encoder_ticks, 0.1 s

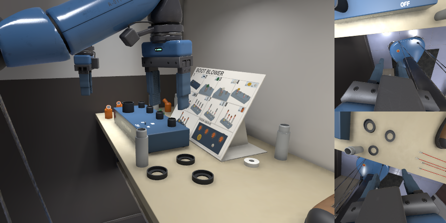R joints 0 -6 123 0 -113 -23, 402 -217 229, 5 0 -100, 39 -92 2, 64. L joints 0 -18 127 0 -109 -23, 326 215 197, 0 0 -100, -39 -92 0, 36. Torso joints 845. Base. Camera 144 -650 330, 49 84 -24, 86 -51 1
2048,1981,3444,2048,760,1787,64,2051,1844,3493,2049,812,1784,36,845,0,0,2048

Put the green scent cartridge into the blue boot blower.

2047,1981,3444,2047,759,1788,64,2053,1844,3493,2050,812,1782,36,845,23,18,2066
